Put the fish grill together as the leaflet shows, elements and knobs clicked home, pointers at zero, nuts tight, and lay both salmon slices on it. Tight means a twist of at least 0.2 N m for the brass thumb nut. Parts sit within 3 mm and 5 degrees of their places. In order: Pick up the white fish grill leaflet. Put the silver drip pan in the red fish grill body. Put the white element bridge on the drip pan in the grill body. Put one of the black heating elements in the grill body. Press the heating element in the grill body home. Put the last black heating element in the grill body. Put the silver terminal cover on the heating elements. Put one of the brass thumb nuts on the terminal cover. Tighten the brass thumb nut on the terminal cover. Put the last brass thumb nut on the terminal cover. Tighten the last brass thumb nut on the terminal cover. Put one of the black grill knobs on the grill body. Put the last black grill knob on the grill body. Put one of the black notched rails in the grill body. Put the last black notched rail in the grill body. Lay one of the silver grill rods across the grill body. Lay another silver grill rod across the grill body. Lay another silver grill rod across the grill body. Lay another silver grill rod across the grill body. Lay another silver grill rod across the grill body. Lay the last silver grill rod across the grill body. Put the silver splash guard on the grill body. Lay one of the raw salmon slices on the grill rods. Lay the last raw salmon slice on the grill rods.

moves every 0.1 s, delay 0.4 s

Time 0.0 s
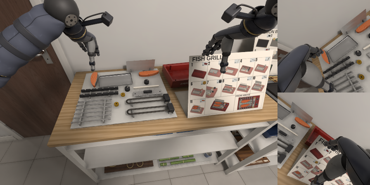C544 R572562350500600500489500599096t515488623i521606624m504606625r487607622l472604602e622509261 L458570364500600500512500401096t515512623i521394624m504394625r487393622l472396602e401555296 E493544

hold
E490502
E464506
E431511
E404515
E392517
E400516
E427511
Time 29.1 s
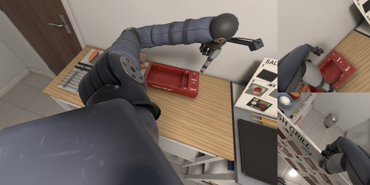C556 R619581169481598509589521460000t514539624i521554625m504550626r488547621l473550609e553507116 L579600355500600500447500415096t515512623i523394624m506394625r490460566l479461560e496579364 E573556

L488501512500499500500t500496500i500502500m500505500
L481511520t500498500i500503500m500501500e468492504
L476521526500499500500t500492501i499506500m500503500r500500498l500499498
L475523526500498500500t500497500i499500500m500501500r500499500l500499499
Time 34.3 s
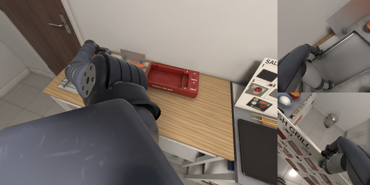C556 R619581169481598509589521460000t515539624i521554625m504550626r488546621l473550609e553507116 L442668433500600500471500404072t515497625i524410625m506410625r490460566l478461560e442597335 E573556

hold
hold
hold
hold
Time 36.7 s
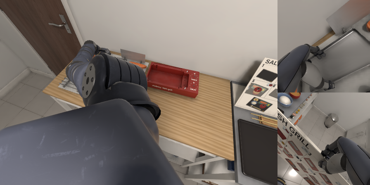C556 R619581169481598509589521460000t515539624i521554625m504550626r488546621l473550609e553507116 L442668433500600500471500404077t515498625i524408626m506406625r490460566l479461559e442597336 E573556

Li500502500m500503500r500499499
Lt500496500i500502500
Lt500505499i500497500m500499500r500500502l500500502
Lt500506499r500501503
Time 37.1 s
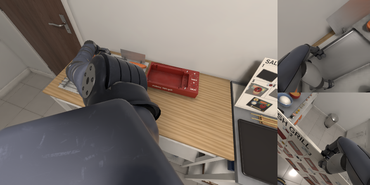C556 R619581169481598509589521460000t515539624i521554625m504550626r488546621l473550609e553507116 L442668433500600500471500404069t515494625i524411626m506409625r490460563l479461557e442597336 E573556

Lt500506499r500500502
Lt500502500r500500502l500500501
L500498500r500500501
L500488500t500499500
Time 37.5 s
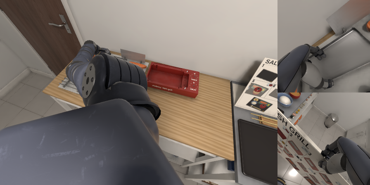C556 R619581169481598509589521460000t515539624i521554625m504550626r488546621l473550609e553507116 L442668433500600500471500404068t515494625i524411626m506411625r490460564l479461558e442597336 E573556

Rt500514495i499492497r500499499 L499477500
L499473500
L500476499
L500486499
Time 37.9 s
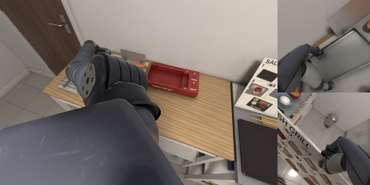C556 R619581169481598509589521460000t515539624i521554625m504550626r488546621l473550609e553507116 L442667433501600500471500404073t515498624i524410626m506410625r490460566l478461559e442597336 E573556

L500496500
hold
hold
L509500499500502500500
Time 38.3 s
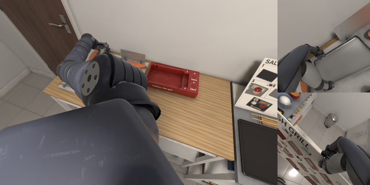C556 R619581169481598509589521460000t515539624i521554625m504550626r487547621l473550609e553507116 L442657433500600500471500404072t515497624i524410626m506410625r490460566l478461559e437593334 E573556

L518499497500503500500
L521499496500504500500
L518500497500503500500
L511500499500502500500
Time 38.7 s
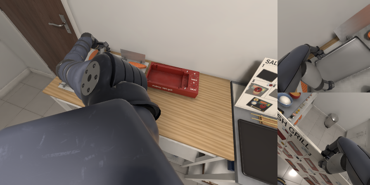C556 R619581169481598508589521460000t515539624i521554625m504550626r487547621l473550609e553507116 L442656433500600500470500404072t515497624i524410626m506410625r490460566l478461559e436593333 E573556

hold
hold
hold
L499507500
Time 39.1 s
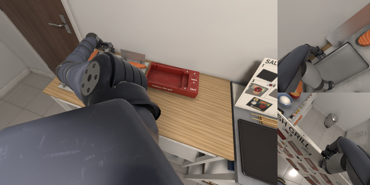C556 R619581169481598509589521460000t515539624i521554625m504550626r487547621l473550609e553507116 L451656432500600500466500406072t515497624i524410626m506410625r490460566l478461559e436594332 E573556

L499515500
L499520500
L499520500
L499517500
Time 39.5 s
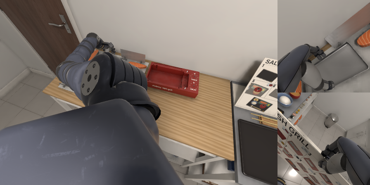C556 R619581169481598509589521460000t515539624i521554625m504550626r487547621l473550609e553507116 L451657432500600500465500406072t515497624i524410626m506410625r490460566l478461559e436594332 E573556

L500513500
L500507500
hold
hold
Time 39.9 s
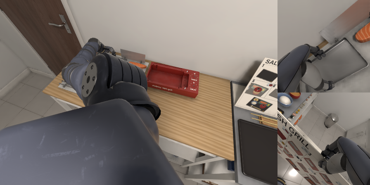C556 R619581169481598509589521460000t515539624i521554625m504550626r487547621l473550609e553507116 L451665432500600500465500406072t515497624i524410626m506410625r490460566l478461559e439597333 E573556

L499501500t500504500i500496500m500495500
L498502500t500513500i500487499m500487500
hold
L500500501
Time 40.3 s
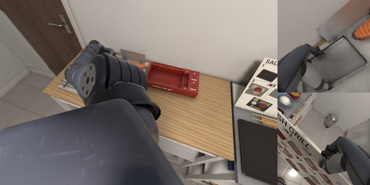C556 R619581169481598509589521460000t515539624i521554625m504550626r487547621l473550609e553507116 L451668432500600500465500406072t515497624i524410626m506410625r490460566l478461559e441598334 E573556

hold
hold
hold
Lt500489501i500510501m500508500
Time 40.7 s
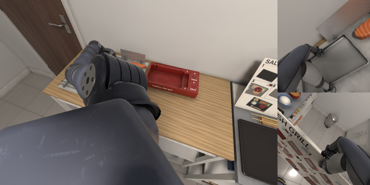C556 R619581169481598509589521460000t515539624i521554625m504550626r487547621l473550609e553507116 L450668432500600500465500406096t515509624i524397625m506398625r490460566l478461559e442599334 E573556

Lt500487501i500513501m500512500
Lt500493501i500506501m500501500
Lt500491501i500503500m500503500r500500499l501500499
Lt500499500m500504500r499500500l501500500
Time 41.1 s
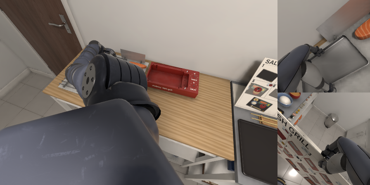C556 R619581169481598509589521460000t515539624i521554625m504550626r487547621l473550609e553507116 L450668432500600500465500406096t515509624i524397625m506397625r490460566l478461559e442599334 E573556

Lt500499499i500501499m500505500r499500500
Lt500502500i500498500m500501500r500500501
Lt500486500i499506500m500507499r500500498l500500499
Rt499514495 Lt501473498i499514500m500514498r500500497l500500497
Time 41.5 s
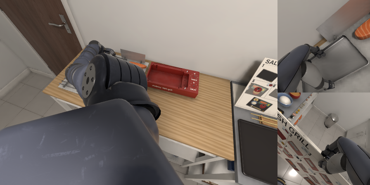C556 R619581169481598509589521460000t515539624i521554625m504550626r487547621l473550609e553507116 L450668432500600500465500406075t515497625i524408626m506405625r490460566l479461559e442599334 E573556

Lt501472497i499514499m500514498r500500497l501500497
Lt500511499i501495499m500494501r500500502l500500502
Lt501522500r500500502l500500502
Lt501523500
